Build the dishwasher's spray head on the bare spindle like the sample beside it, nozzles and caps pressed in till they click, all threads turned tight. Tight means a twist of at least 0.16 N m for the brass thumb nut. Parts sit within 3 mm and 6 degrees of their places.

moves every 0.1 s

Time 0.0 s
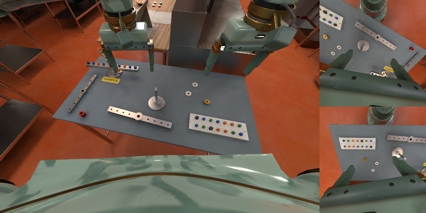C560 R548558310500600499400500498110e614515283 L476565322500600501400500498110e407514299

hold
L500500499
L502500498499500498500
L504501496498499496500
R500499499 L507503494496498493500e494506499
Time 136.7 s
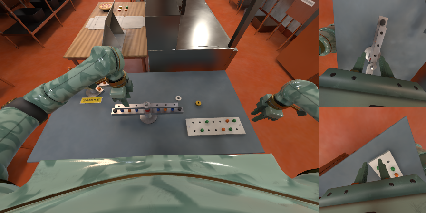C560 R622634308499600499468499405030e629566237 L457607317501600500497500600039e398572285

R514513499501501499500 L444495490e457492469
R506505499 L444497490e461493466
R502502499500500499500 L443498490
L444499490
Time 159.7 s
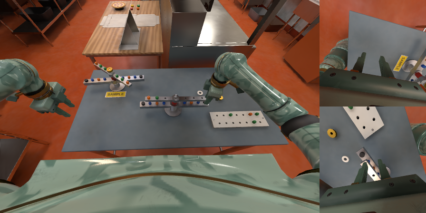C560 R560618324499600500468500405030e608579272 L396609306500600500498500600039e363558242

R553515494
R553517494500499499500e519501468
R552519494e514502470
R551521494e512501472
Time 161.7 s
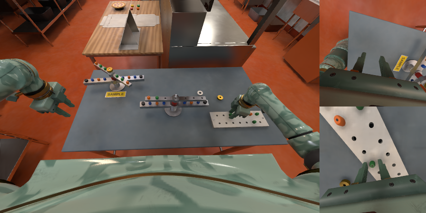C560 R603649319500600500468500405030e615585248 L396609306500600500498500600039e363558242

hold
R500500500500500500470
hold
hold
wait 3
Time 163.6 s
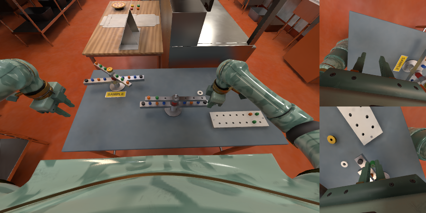C560 R558620320503600500468501405015e608580271 L396609306500600500498500600039e363558242

R447483507500501500500e468494539
R446484508500501499500
R446485509e464484539
R447486511500500500500
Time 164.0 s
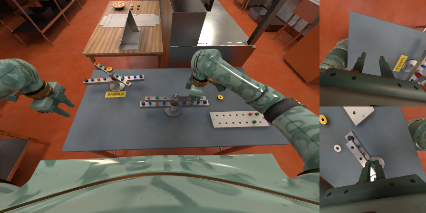C560 R535613324505600500468502405015e593575288 L396609306500600500498500600039e363557242

R446490512500500500500
R447494513500500500500
R449502513e450501514
R456509513500500500500e453508505
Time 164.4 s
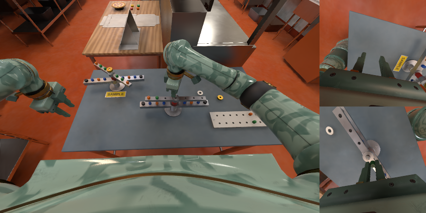C560 R513610329507600500468502405015e573571299 L396609306500600500498500600039e363558242

R472514508
R487515503
R497510501
hold
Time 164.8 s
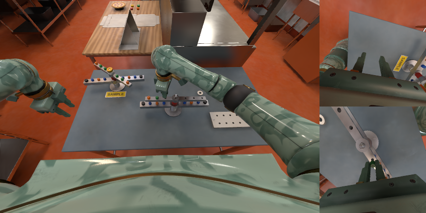C560 R504616332507600500468502405015e564575298 L396609306500600500498500600039e363558242

hold
hold
hold
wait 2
R500503500
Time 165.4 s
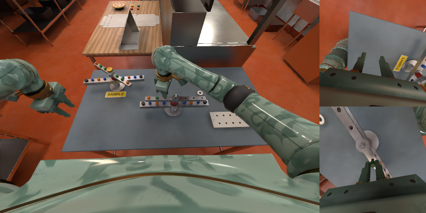C560 R505616332506600500468502405015e564575298 L396609306500600500498500600039e363558242

R500507500
R501510500
R501512500
R501512500
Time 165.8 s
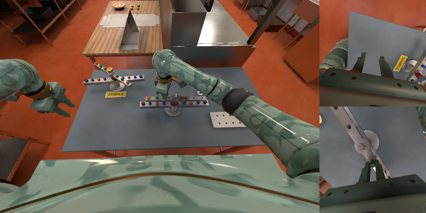C560 R505620332506600500468502405015e563577296 L396609306500600500498500600039e363558242

R501513499
R502515499
R502518499
R502517499
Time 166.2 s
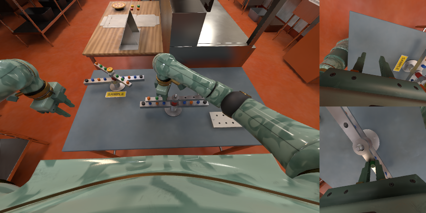C559 R505623333506600500468502405016e563580296 L396609306500600500498500600039e363558242

hold
hold
R502507499500500501500e502508494
R502503499500500503500
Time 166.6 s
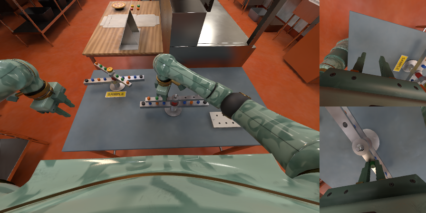C559 R505623332505600501468502405015e563580295 L396609306500600500498500600039e364558242

R502499499499500504500
R502497500500500504515
R502497500500500503500
R501498499
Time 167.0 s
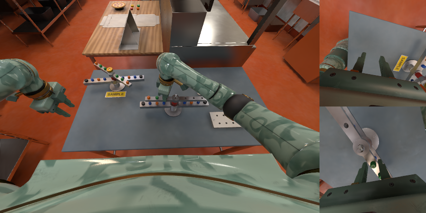C560 R505622332500600500468500405030e565581294 L396609306500600500498500600039e363558242

hold
hold
hold
hold
R500490500
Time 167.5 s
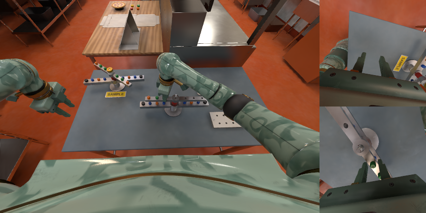C560 R505622332500600500468500405030e565581294 L396609306500600500498500600039e363558242

R502481499
R516476497
R532478494
R545487492e542494494
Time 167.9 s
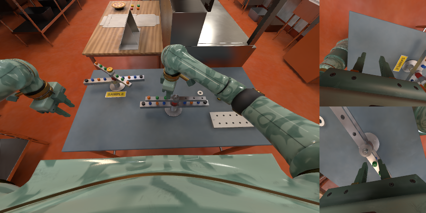C560 R512613331500600500468500405030e574576296 L396609306500600500498500600039e364558242

R551497490e544501485
R552504490e544504479
R553506490e543503475
R553508490e540503472
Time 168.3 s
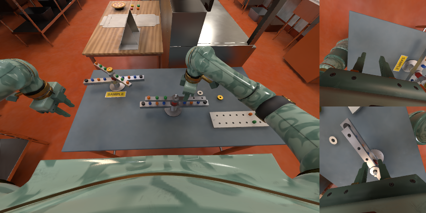C560 R533614327499600500468500405030e592577287 L396609306500600500498500600039e363557242

R553509490e538503470
R552510490500500499500e535502469
R551511490e532500467
R551511490e529498466
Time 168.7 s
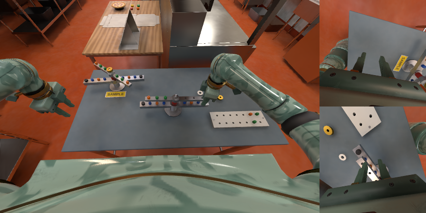C560 R555618322500600500468500405030e607578273 L396609306500600500498500600039e363557242

R552511490e527497466
R552512490e525495466
R550512490e522493468
R550512490e520490469
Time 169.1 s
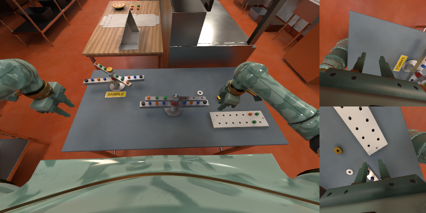C560 R577623318499600500468500405030e618576258 L396609306500600500498500600039e363557242

R551513490e518489471
R550513491e516488474
R551514491e514487476
R550513491e511488479
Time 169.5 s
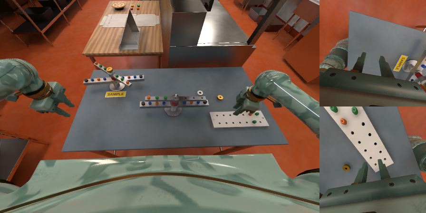C560 R599629314499600500468500405030e625570246 L396609306500600500498500600039e363557242

R550514490500499499500
R549515491
R548516491
R545516492
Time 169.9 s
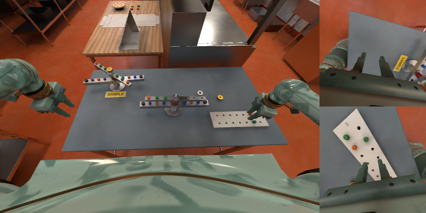C560 R621636310500600500468500405030e629566240 L396609306500600500498500600039e363557242

R540516492
R529514494
R516510497
R506505499
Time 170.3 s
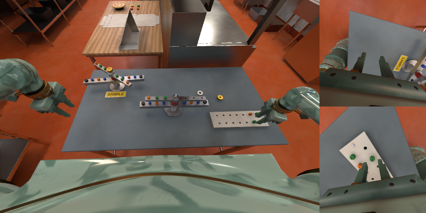C560 R633642308500600500468500405030e628567238 L396609306500600500498500600039e363557242

hold
hold
hold
hold
R500504500
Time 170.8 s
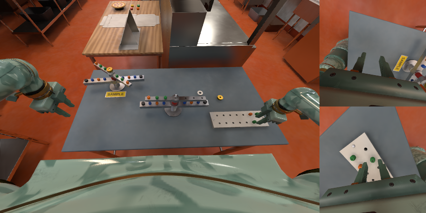C560 R634642308500600500468500405030e628567238 L396609306500600500498500600039e363557242

R500508500e495510501
R500512500
R500513500
R500511499
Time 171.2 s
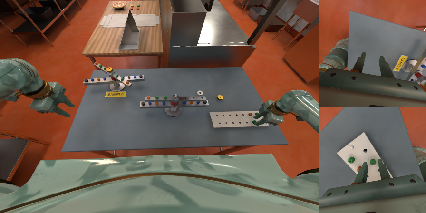C560 R634647308500600500468500405030e626572239 L396609306500600500498500600039e363557242

R500508500
R500504500
hold
hold
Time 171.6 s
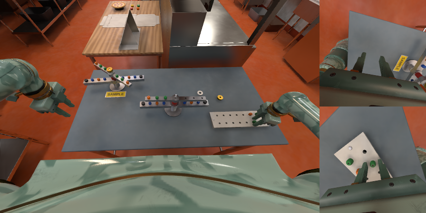C560 R634649308500600500468500405030e625573239 L396609306500600500498500600039e363557242

R500500499500500500470
hold
hold
hold
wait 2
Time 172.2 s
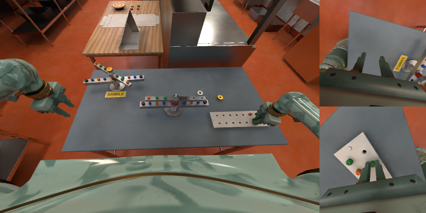C560 R634649308500600500468500405015e625573239 L396609306500600500498500600039e363557242

R500489500
R497478501
R482471504
R465470508500500501500
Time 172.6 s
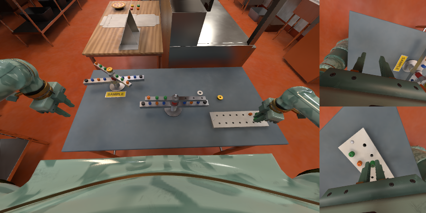C560 R629640309500600500468500405015e628568238 L396609306500600500498500600039e363558242

R455472510
R451476511499500502500
R449480512
R448482512
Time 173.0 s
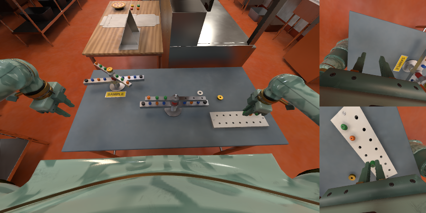C560 R608630314499600500468499405015e628567243 L396609306500600500498500600039e363557242

R447482513500501502500e488514522
R447483513e485515525
R447484512e484513528
R447485512500500501500e482511530
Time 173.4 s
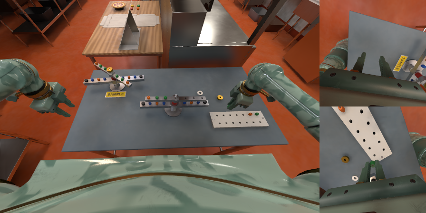C560 R585623319498600500468499405015e622573254 L396609306500600500498500600039e363558242

R447486512500500502500e479510532
R447486513e477508533
R447487513500500502500e475507534
R447489513e472505534
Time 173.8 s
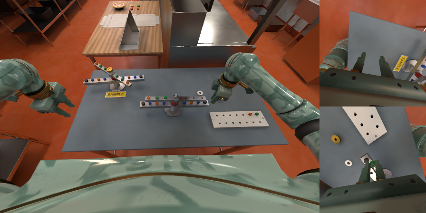C560 R562617325496600500468498405015e612576269 L396609306500600500498500600039e363558242

R447490512e470503533
R447491512500500502500e467502532
R449494512e466503528
R455497511e467503523
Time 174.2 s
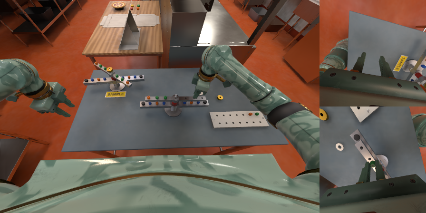C560 R540614331494600499468497405015e598577283 L396609306500600500498500600039e363558242

R467502508501500501500
R481506504
R492505501
hold
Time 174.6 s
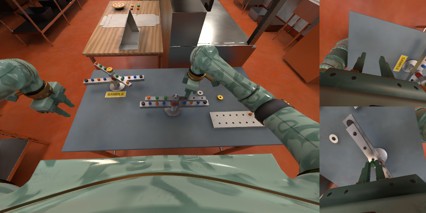C560 R532616332494600500468498405015e590579287 L396609306500600500498500600039e363557242

hold
hold
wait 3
R500503499
R500507498
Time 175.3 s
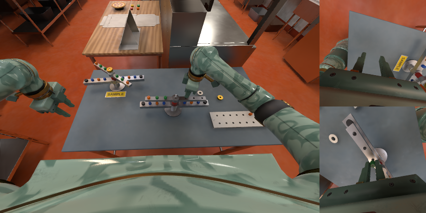C560 R533617332494600500468498405015e590579287 L396609306500600500498500600039e363557242

R500510499
R501512499
R500513499
R500513500
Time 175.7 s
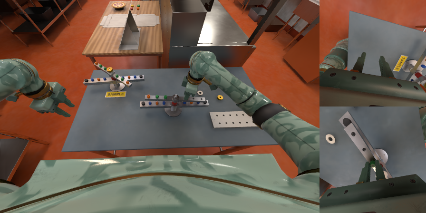C559 R532621332493600500468498405015e589582285 L396609306500600500498500600039e363558242

R500515500
R500518500
R501517499
R501514499
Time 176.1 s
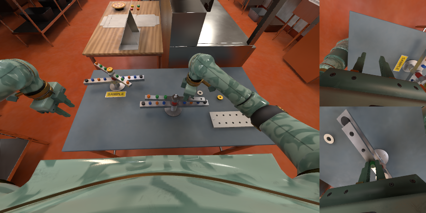C559 R532623333493600501468499405016e589583284 L396609306500600500498500600039e363558242

hold
hold
R501507499499500497500
R501503500499500495500e495500503
R501500500499500495500
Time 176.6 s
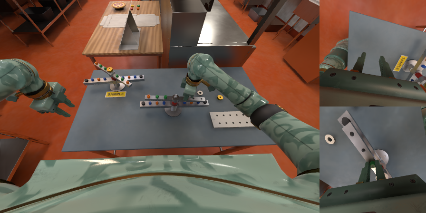C560 R532623332496600500468499405016e588583285 L396609306500600500498500600039e363558242

R501497500500500496514
R501497500
hold
R500499499
hold
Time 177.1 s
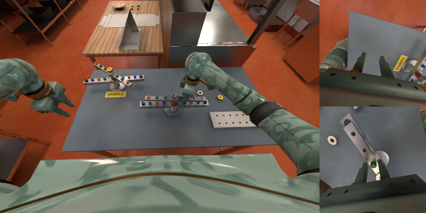C560 R532622332500600500468500405030e587582286 L396609306500600500498500600039e363557242

hold
hold
R500490500
R503481499
R519481498
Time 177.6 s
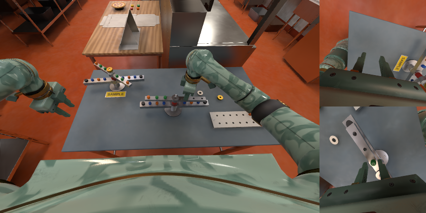C560 R533618332500600500468500405030e589579288 L396609306500600500498500600039e363557242

R536487496e528491490
R548497495e532497480
R552506494e532501474
R553510494500500499500e530502471
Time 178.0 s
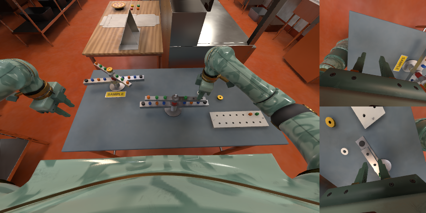C560 R551616330499600500468500405030e602577280 L396609306500600500498500600039e363557242

R552511494e527501471
R553512494e525500470
R552513494e522499471
R552514494e519498473
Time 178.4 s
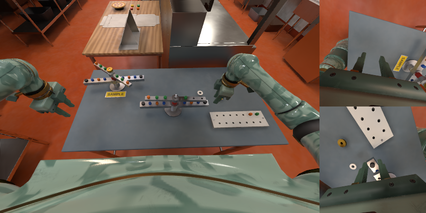C560 R573621328500600500468500405030e612577267 L396609306500600500498500600039e363557242

R552514494e517497474
R552514495
R551514495
R552514494
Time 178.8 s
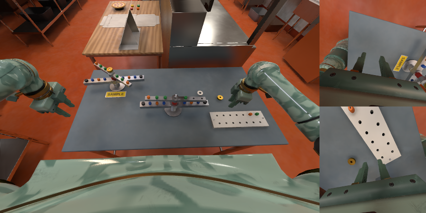C560 R596628325500600500468500405030e619575257 L396609306500600500498500600039e363558242

R551514494
R551515495e506498487
R551515495e503500491
R551515494e502500494
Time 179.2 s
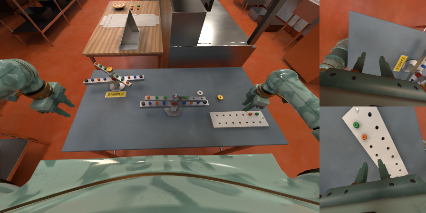C560 R618634323499600500468500405030e622574251 L396609306500600500498500600039e363558242

R550515494
R547515495
R542513496
R531510497
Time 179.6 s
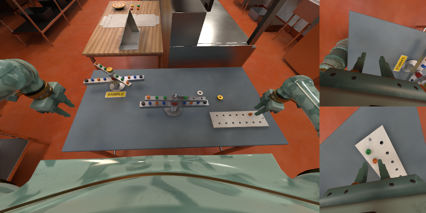C560 R639641321499600500468500405030e622574251 L396609306500600500498500600039e363558242

R519506498
R508502499
R502500500
hold
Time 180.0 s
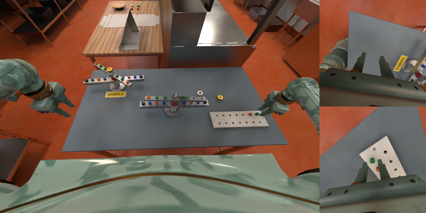C560 R644643320500600500468500405030e622574252 L396609306500600500498500600039e363558242

hold
hold
R499507501
R499514502
R499516502
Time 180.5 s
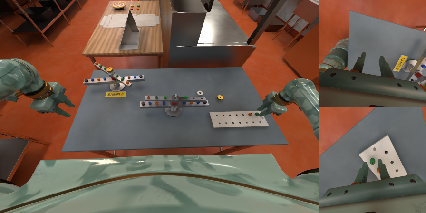C560 R644646321500600500468500405030e620575254 L396609306500600500498500600039e363558242

R499514501
R500508499
hold
hold
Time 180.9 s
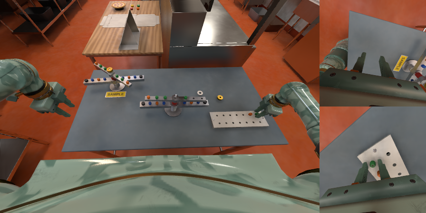C560 R643650321500600500468500405030e619577255 L396609306500600500498500600039e363558242

hold
R500500500499500500470
hold
hold
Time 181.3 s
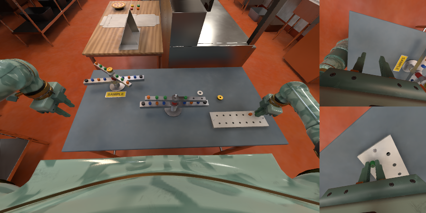C560 R643650321500600499468499405015e619577255 L396609306500600500498500600039e363558242

hold
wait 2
R500489500
R497479500
R483472502
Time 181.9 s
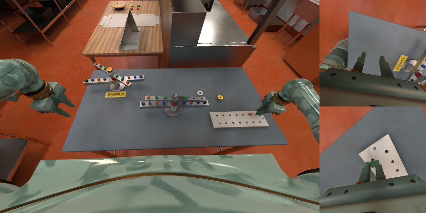C560 R642644321500600500468500405015e620575254 L396609306500600500498500600039e363558242

R467471504
R455474505500499501500
R451478505500500502500
R448481505500500502500
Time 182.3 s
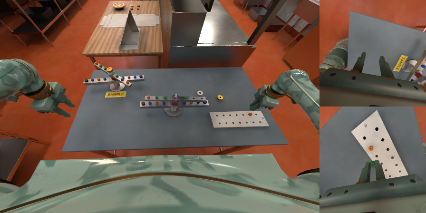C560 R623633323500600500468500405015e623573251 L396609306500600500498500600039e363558242

R448483505500500502500
R447484506500500502500
R448484506e492506514
R447485506500500502500e489508517
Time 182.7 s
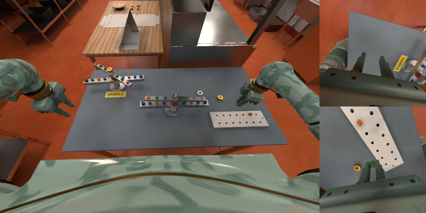C560 R601626326498600500468500405015e621573254 L396609306500600500498500600039e363557242

R447486506
R447486506500500502500
R447487506
R448488506500500502500
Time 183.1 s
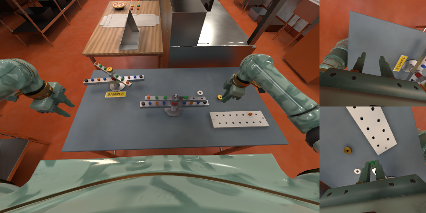C560 R578620328496600500468499405015e616575264 L396609306500600500498500600039e363557242

R447489506e479506526
R447490505e475506527
R448490505500500501500e474504527
R450492505500500502500
